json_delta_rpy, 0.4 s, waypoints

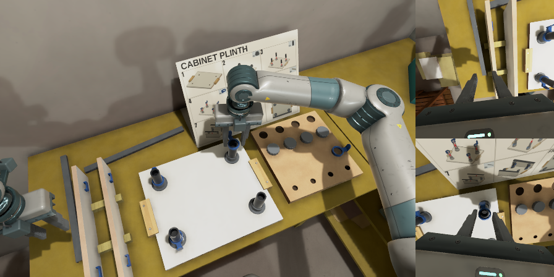R 619 -120 122, 0 0 -100, -32 -95 0, 45. L 532 423 168, 0 0 -100, 0 -100 0, 44. Base. Camera 245 114 817, 50 -19 -84, -37 -93 -1

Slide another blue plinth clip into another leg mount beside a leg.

{"right": {"position": {"x": -0.1, "y": 0.1, "z": 7.1}, "rotation": {"roll": 0.0, "pitch": 0.1, "yaw": 0.0}}, "left": {"position": {"x": -0.2, "y": 0.0, "z": 0.0}}, "base": {"forward": 0.1, "left": 0.0, "turn_left": 0.0}}
